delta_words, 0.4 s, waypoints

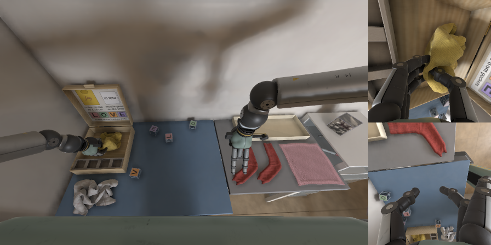R 217 557 278, 0 100 -1, 0 -1 -100, 42, tips 0 -31 145, 23 99 132, 0 29 146, -23 101 131. L -478 721 374, 0 92 40, -4 -40 92, 1, tips 0 6 143, 23 -6 144, 0 -12 147, -23 -6 145. Base. Head 0 52. Camera 1618, 0 79 61, 100 0 0

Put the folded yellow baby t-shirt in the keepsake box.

R right 0 tipaway 0 close 1t500501500i500503497m500500500r500502498 L down 9 near 15 tipnear 5 close 1t500495497i500501500m500507497r500501499 B500500500 E500500
